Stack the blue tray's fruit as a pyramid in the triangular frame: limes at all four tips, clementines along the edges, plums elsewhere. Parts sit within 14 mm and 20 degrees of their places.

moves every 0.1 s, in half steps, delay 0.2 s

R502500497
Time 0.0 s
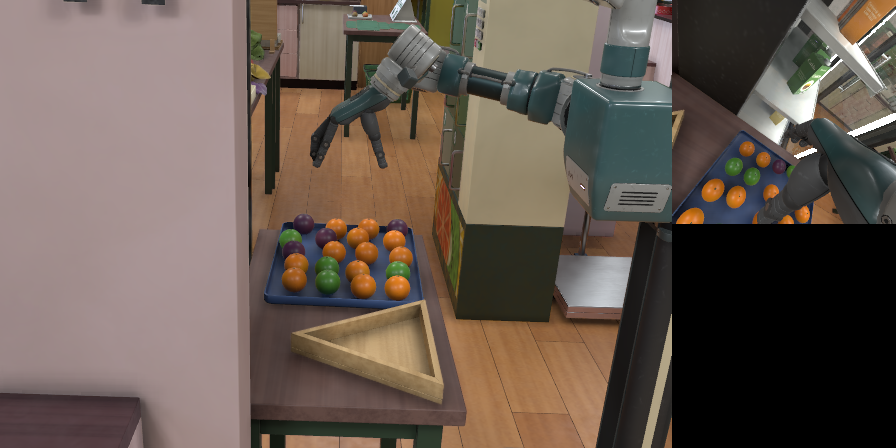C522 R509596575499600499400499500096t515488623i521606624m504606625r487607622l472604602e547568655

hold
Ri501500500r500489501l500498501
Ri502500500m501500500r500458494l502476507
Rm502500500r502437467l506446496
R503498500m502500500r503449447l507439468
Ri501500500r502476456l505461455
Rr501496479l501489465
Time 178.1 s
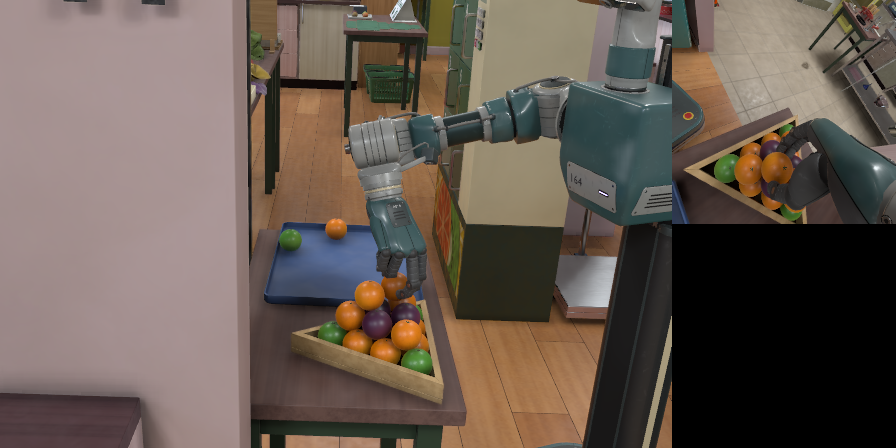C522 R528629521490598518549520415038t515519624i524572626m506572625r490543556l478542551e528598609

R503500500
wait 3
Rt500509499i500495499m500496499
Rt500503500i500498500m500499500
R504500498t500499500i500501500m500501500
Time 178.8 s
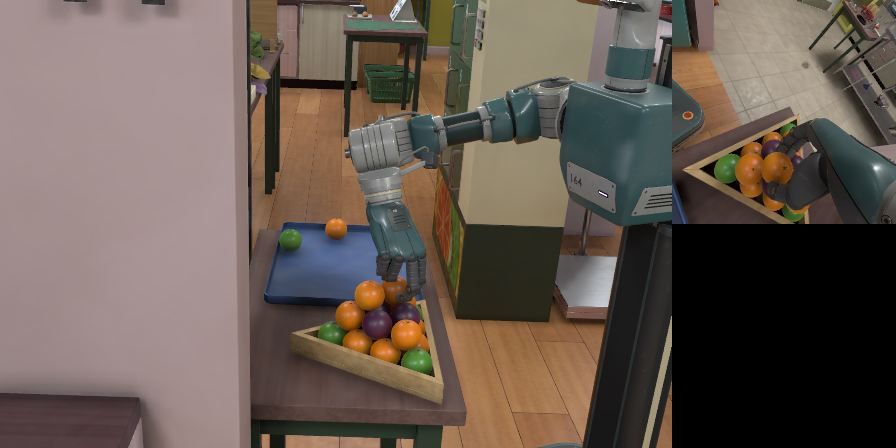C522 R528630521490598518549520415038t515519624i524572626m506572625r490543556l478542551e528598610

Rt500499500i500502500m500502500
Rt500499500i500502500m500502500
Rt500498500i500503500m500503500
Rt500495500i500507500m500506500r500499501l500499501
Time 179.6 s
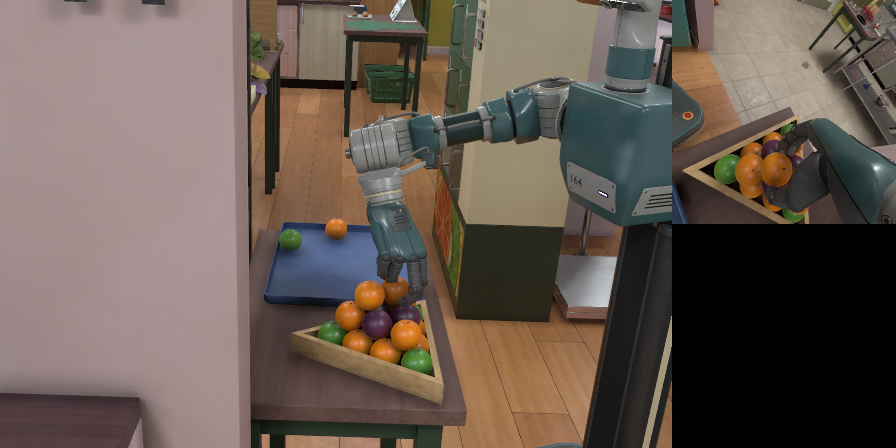C522 R528630521490598518549520415052t515512625i524580626m506579625r490542557l478541551e528598610

R503494500t500501500r500499505l500500502
R503486500
R503466500r500500502l500500502
R502450504502500501500r500500501
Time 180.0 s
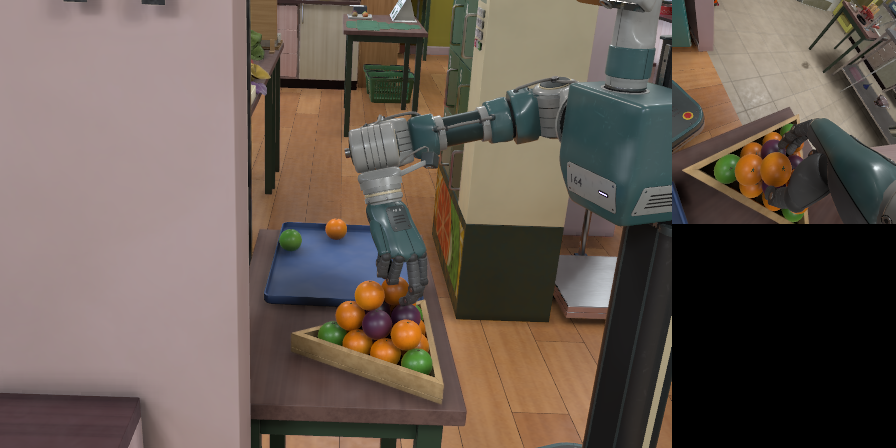C522 R528630521490598518549520415054t515512625i524581626m506581625r490540565l478540556e528598609

R498438526l500500502
R491438554502500501500
R484464579503500502500
R482496592l501500501
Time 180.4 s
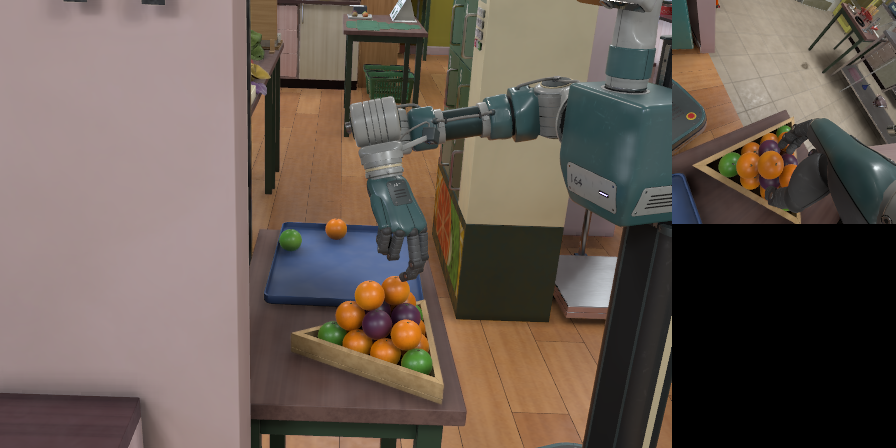C522 R527619525489598518549521415054t515512625i524581626m506581625r490540566l478540558e527593610

R482516595503500500500
R482522595503500500500
R484524596504500501500e521504587
R484524596
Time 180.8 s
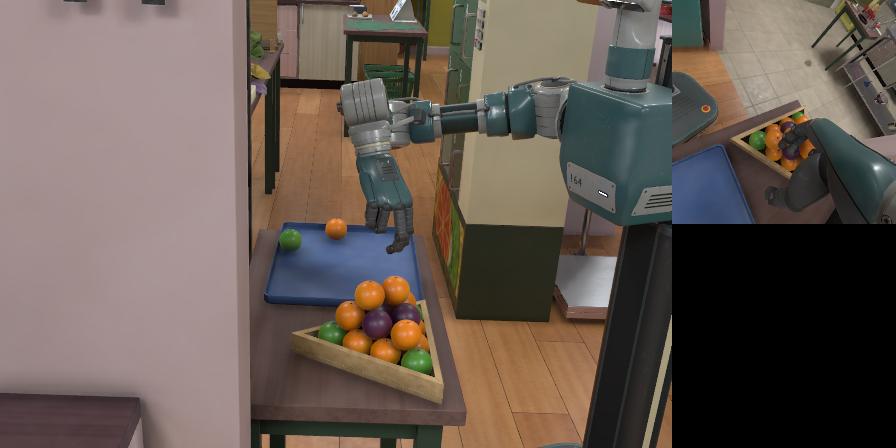C522 R523618543488597520548523415054t515512625i524581626m506581625r490540566l479539559e528593627

R482524595
R483524593502500501500
R483524593503500502500
R482522595504500501500
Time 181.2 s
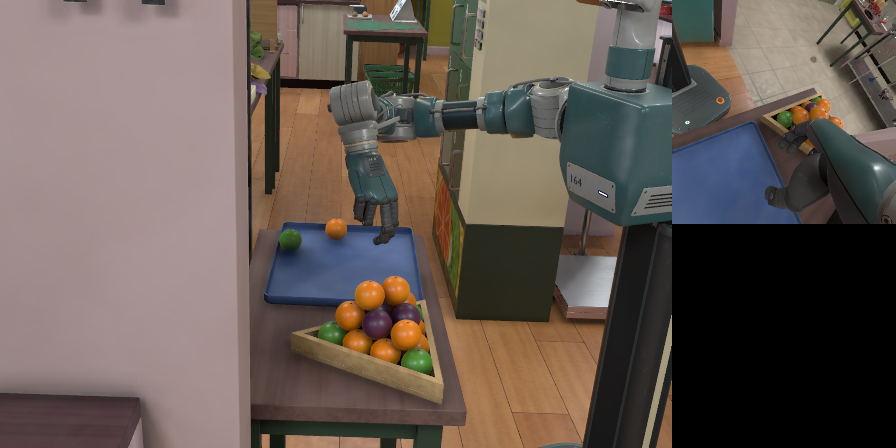C522 R519624567488597521548524416054t515512625i524581626m506581625r490540566l479539559e534595646

R482522595504500501500
R482524595
R482524595502500501500
R482522595503500502500
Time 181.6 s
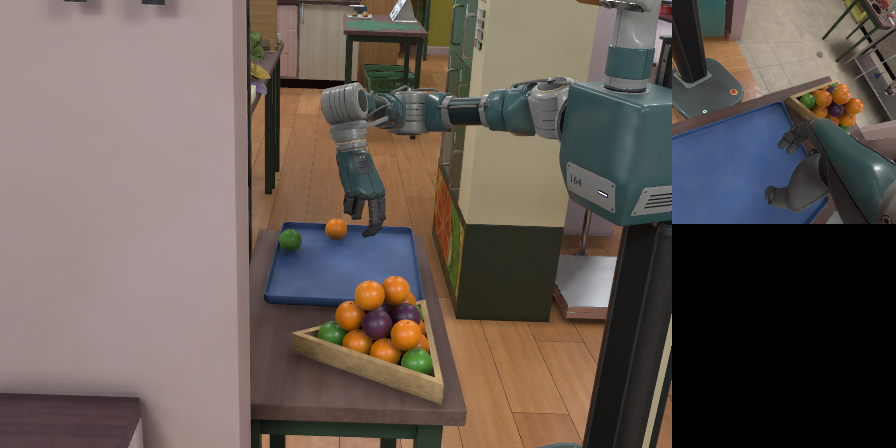C522 R514629588487596523548527416054t515512625i524581626m506581625r490540566l479539559e544595662

R482522595e545478550
R482524595504500501500
R484526596
R485526592
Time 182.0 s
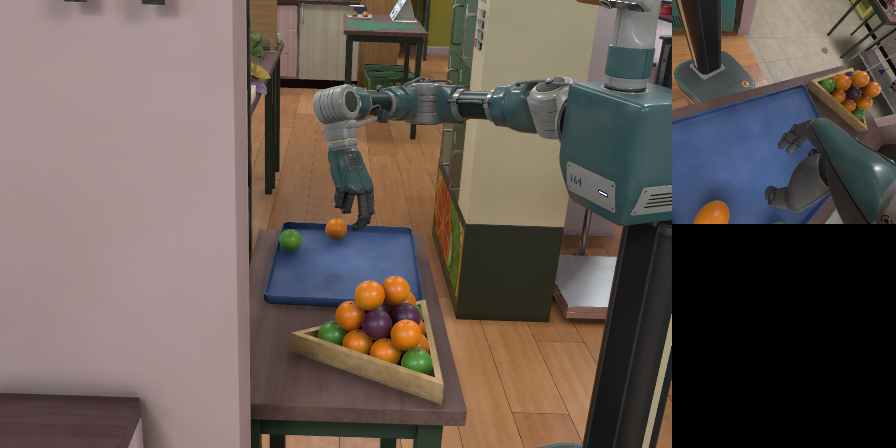C522 R510634609486596525547529417054t515512625i524581626m506581625r490540566l479539559e554591674

R487524576502500501500
R490522553
R496514525502500501500
R501504506
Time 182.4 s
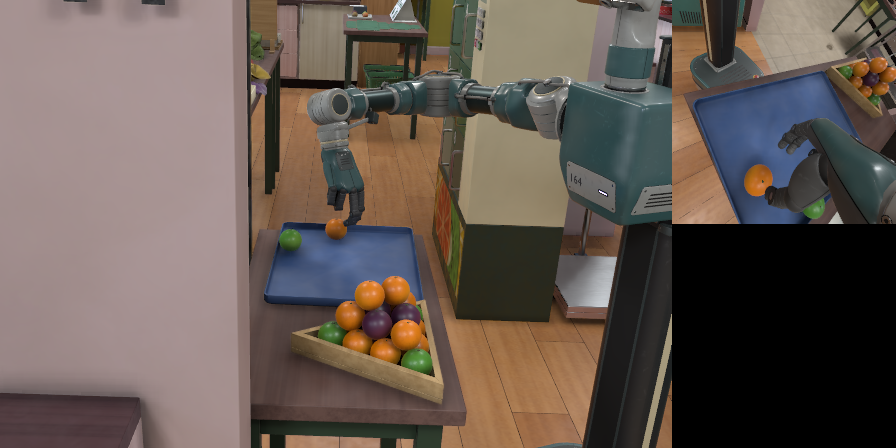C522 R507640626485595526547530417054t515512625i524581626m506581625r490540566l479539559e563588682

hold
hold
R498524506t500505500i500495500m500495500
R493548512
R495546514i500495500m500495500
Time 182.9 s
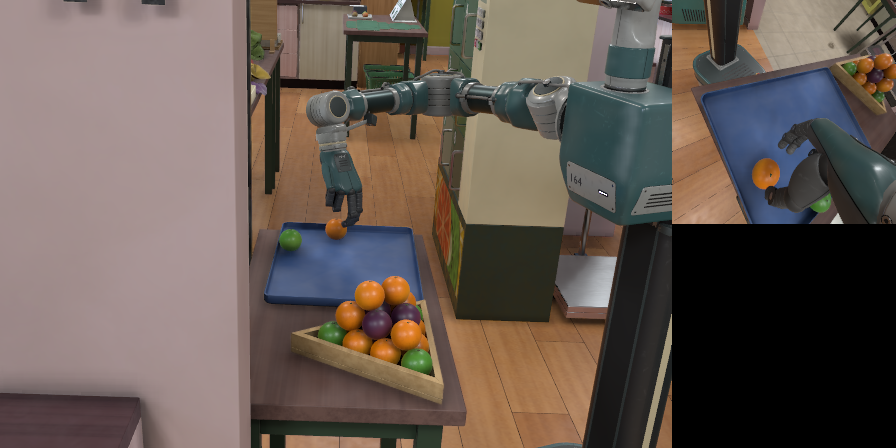C522 R506642630485595526547530417054t515512625i524581626m506581625r490540566l479539559e564588683

R497528508t500504500i500493500m500495500
R500512503t500504500i500493500m500495500
Rt500504500i500493500m500495500
Rt500501500i499497500m500499500
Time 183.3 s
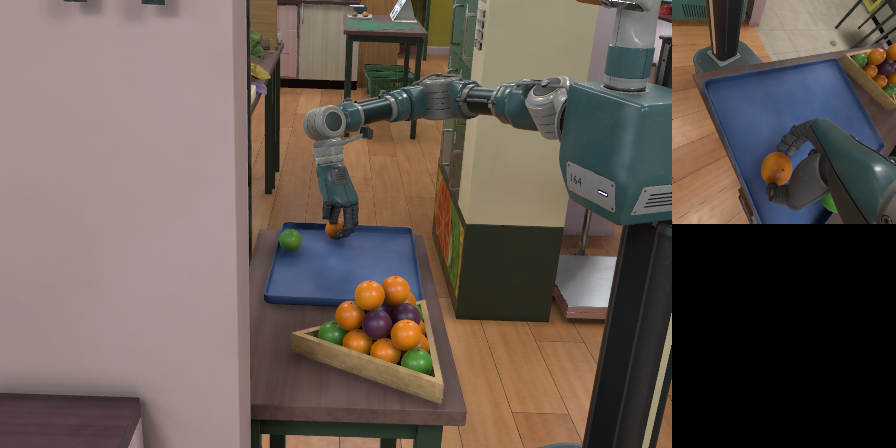C522 R504650633485595526547530417043t515517625i524575626m506575625r490540566l479539559e564590682

Rt500506499i499496499m500498499r500500499l500500499
Rt501511498i499495498m500497498r500500497l500500497
R503498500t501514497i499494498m500496498
R501492498t501512498m500496499r500500497
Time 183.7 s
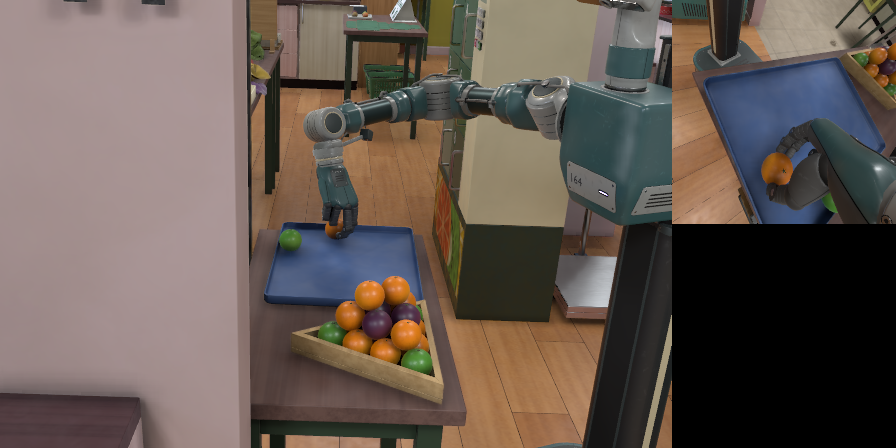C522 R504651633485595526547530417040t515517625i524572626m506572625r490540566l479540559e564590682

R502484497t501512498i499492499m500495499r500500497l501501498
R504468488l501501498
R507454478r500500497l501501498
R511444450r500500497l500500498
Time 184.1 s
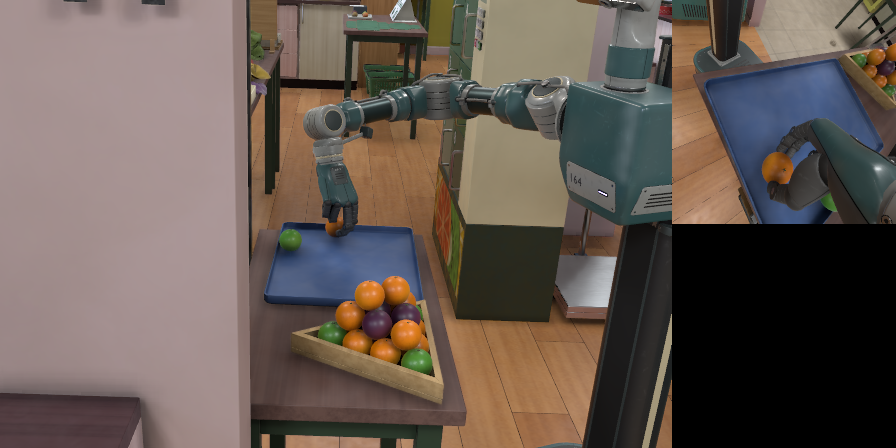C522 R504649632485595527547530417038t515519624i524572626m506572625r490540562l479540556e564589682

R517444422
R521456405r500501497l500500498e460510467
R521468400e455510460
R523472399e455510457
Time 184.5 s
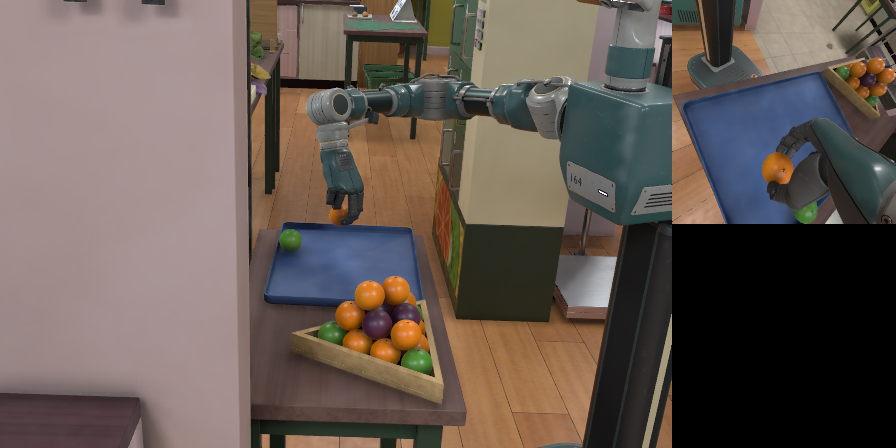C522 R506639622485595526547530417038t515519624i524572626m506572625r490540559l479540553e560590680

R524474397r499501499l500501499
R522474396
R522474396
R523472399r500502499
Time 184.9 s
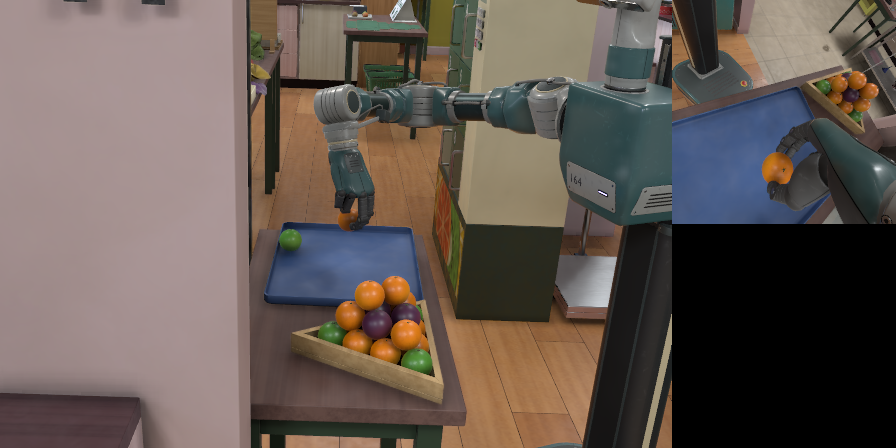C522 R511632597485595527547531417038t515519624i524572626m506572625r490541557l479541552e550592670

R523474399
R524474397
R524474397
R523474399502500501500
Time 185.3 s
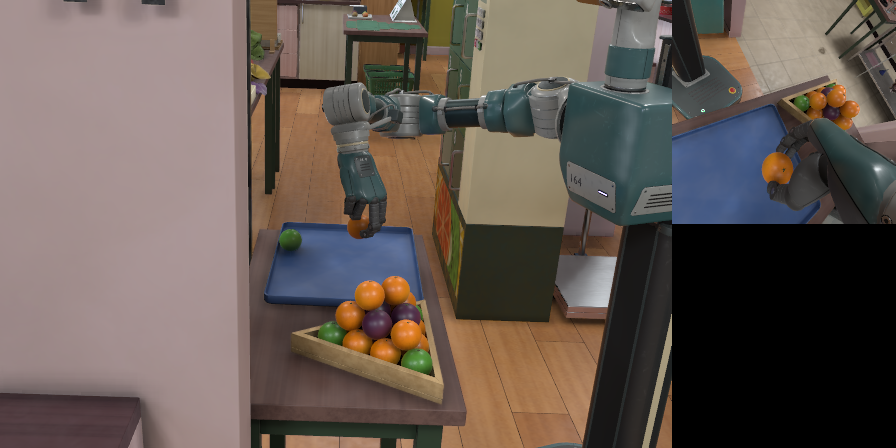C522 R515626575485595526547530417038t515519624i524572626m506572625r490543556l478542551e539595655

R523474399e467486412
R521474397499500502500
R523472399
R524474397
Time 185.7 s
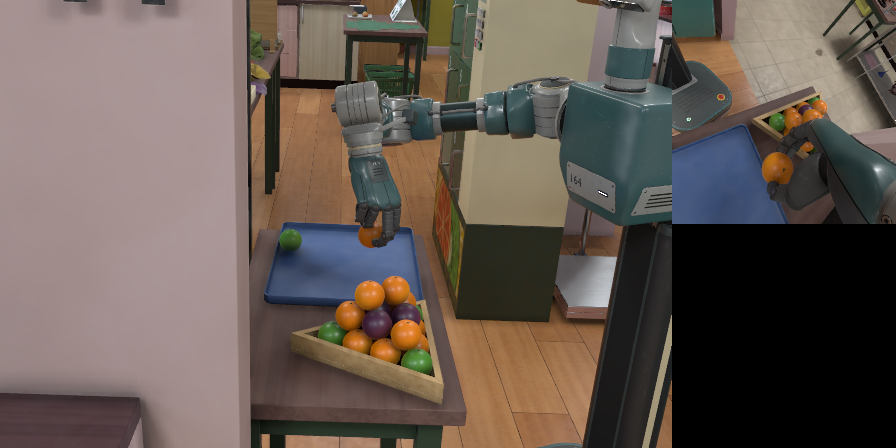C522 R519621556485595527547531418038t515519624i524572626m506572625r490543556l478542551e530594635

R524474397
R524476397
R523482399
R522504403e509486413
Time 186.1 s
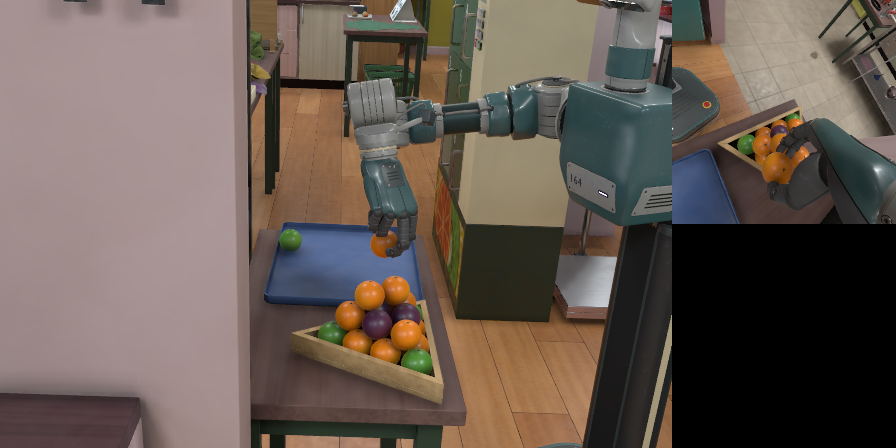C522 R524616533485595527547531417038t515519624i524572626m506572625r490543556l478542551e527590614

R520528412
R514544443
R507552475
R504534495
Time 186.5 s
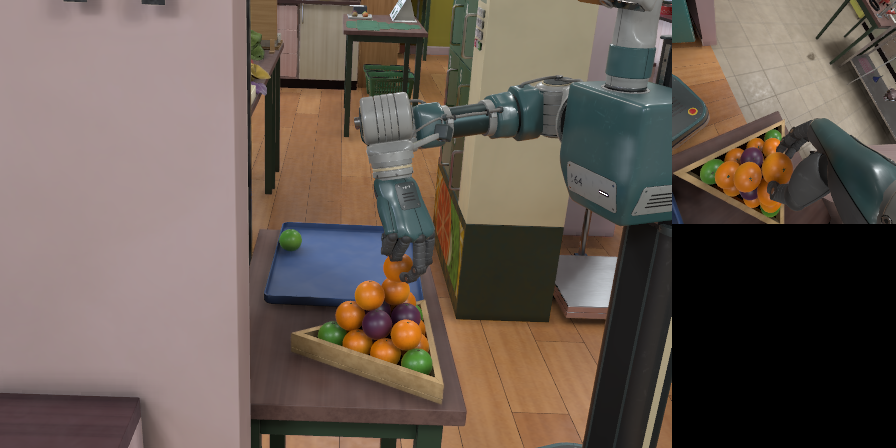C522 R528616512485595527547531417038t515519624i524572626m506572625r490543556l478542551e528587594

hold
R503500500
hold
hold
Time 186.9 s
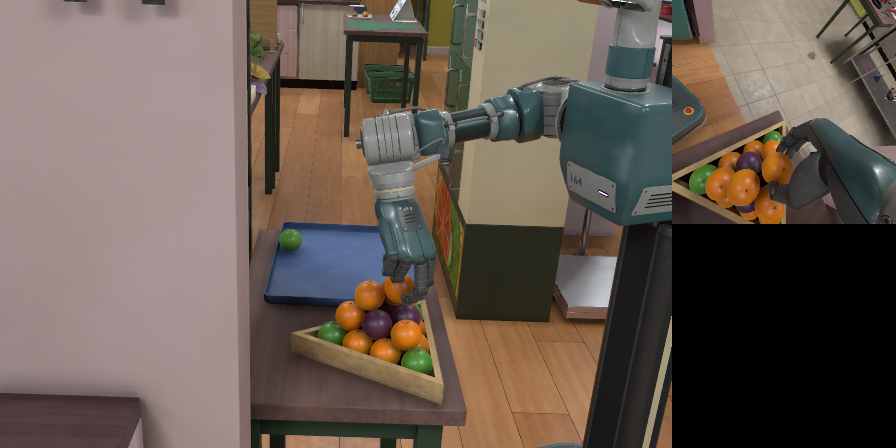C522 R529623509485595527547531417038t515519624i524572626m506572625r490543556l478542551e529591592

hold
R502498501
hold
hold
hold
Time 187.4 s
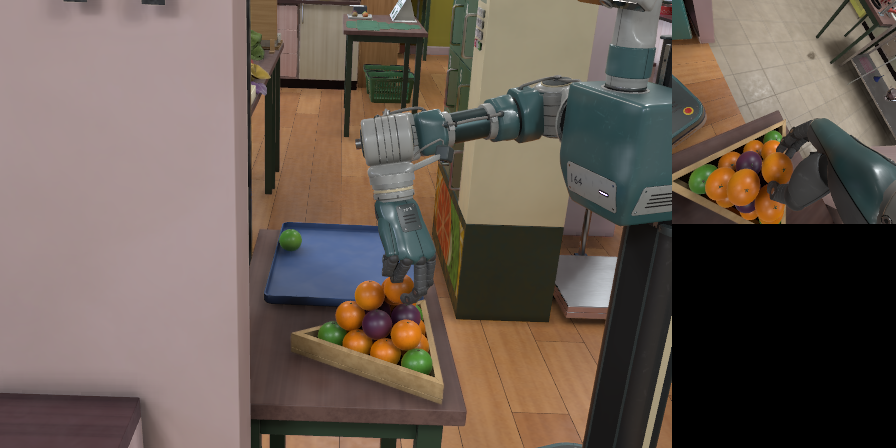C522 R528624509485595527547531417038t515519624i524572626m506572625r490543556l478542551e529591593

R504522498
R504542498
R504538498
R503520500
hold
